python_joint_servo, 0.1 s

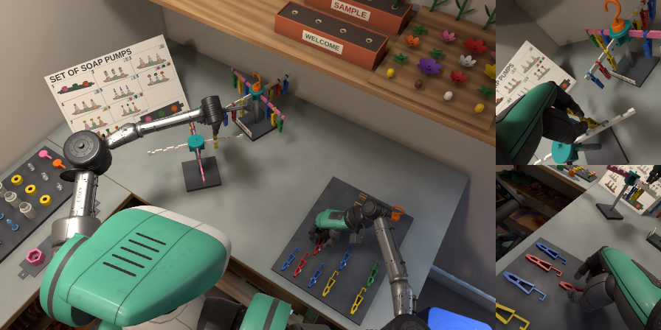R joints 75 69 -69 94 120 -78 -57, 456 -262 49, -26 5 -97, 16 99 1, 10, tips 15 29 124, 15 64 126, 6 44 74, -10 40 66, -21 39 59. L joints 115 30 -94 83 64 -93 85, 642 146 199, -2 2 -100, -82 -57 1, 1, tips 15 -35 124, 16 -56 126, 7 -45 63, -10 -43 55, -22 -42 50. Torso joints 178. Base. Camera -103 -246 1181, 54 20 -82, 35 -94 0
right.servo_j([1.312, 1.199, -1.208, 1.640, 2.092, -1.361, -1.003])
right.gripper.move(0.010)
right.move_thumb(0.015, 0.029, 0.124)
right.move_index(0.015, 0.064, 0.126)
right.move_middle(0.006, 0.044, 0.074)
right.move_ring(-0.010, 0.040, 0.066)
right.move_little(-0.021, 0.039, 0.059)
left.servo_j([2.010, 0.518, -1.645, 1.447, 1.122, -1.617, 1.488])
left.gripper.move(0.001)
left.move_thumb(0.015, -0.035, 0.124)
left.move_index(0.016, -0.056, 0.126)
left.move_middle(0.007, -0.045, 0.063)
left.move_ring(-0.010, -0.043, 0.055)
left.move_little(-0.022, -0.042, 0.050)
torso.move(0.178)
base.move(0.000, 0.000, 0.000)

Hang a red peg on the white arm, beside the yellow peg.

right.servo_j([1.310, 1.198, -1.210, 1.641, 2.086, -1.357, -1.005])
right.move_index(0.015, 0.065, 0.125)
right.move_ring(-0.010, 0.040, 0.065)
left.servo_j([2.008, 0.520, -1.644, 1.451, 1.123, -1.619, 1.490])
left.gripper.move(0.000)
left.move_thumb(0.016, -0.045, 0.121)
left.move_index(0.018, -0.044, 0.122)
left.move_middle(0.007, -0.045, 0.062)
left.move_little(-0.021, -0.041, 0.051)
